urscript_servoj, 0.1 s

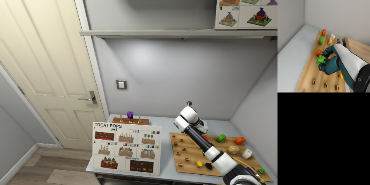R joints -1 47 98 8 -108 130, 334 -590 157, 22 -16 -96, -60 -80 0, 23, tips 15 26 124, 24 64 125, 6 64 125, -10 43 56, -22 42 51. Torso joints 456. Base. Head -23 33. Camera 72 -42 759, 77 -33 -54, -40 -92 0
servoj([-0.0125, 0.8123, 1.7087, 0.1420, -1.8873, 2.2699])
rq_move(195)
set_thumb([0.015, 0.026, 0.124])
set_index([0.024, 0.064, 0.125])
set_middle([0.006, 0.064, 0.125])
set_ring([-0.010, 0.043, 0.056])
set_little([-0.022, 0.042, 0.051])
set_torso([0.456])
set_base([0.000, 0.000, 0.0000])
set_head([-0.4091, 0.5744])

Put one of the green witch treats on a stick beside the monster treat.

servoj([0.1026, 0.6578, 1.7461, -0.0459, -1.8773, 2.0082])
rq_move(235)
set_thumb([0.016, 0.037, 0.121])
set_index([0.023, 0.059, 0.124])
set_middle([0.006, 0.059, 0.123])
set_ring([-0.010, 0.042, 0.056])
set_little([-0.021, 0.041, 0.051])
set_base([0.000, 0.000, 0.0004])
